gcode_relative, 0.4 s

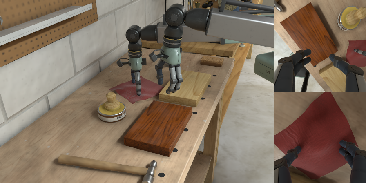R 599 -506 16, 0 0 -100, -24 -97 0, 101, tips 0 -59 145, 12 59 146, -12 58 146. L 590 -214 154, 11 -7 -99, 17 -98 8, 48, tips 0 33 146, 12 -32 147, -12 -32 147. Camera 969 613 615, -28 -84 -47, -94 34 -5

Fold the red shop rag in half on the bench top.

T1 G91 G1 X-3.5 Y-4.6 Z1.0 A-0.4 B0.3 C9.1 S99.1
T1 M100 (thumb) 0.0 0.5 1.1
T2 G91 G1 X0.0 Y0.1 Z0.0 A0.0 B0.0 C0.0 S47.8
